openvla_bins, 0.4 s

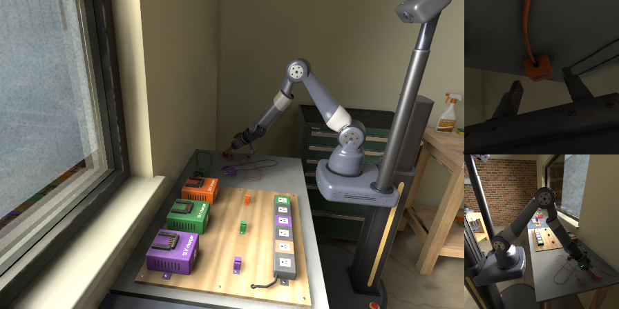R -6 -25 1614, -59 44 67, -61 31 -73, 64. Base. Camera 693, 4 -91 -41

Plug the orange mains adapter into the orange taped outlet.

115 139 145 128 128 128 148 128 128 128
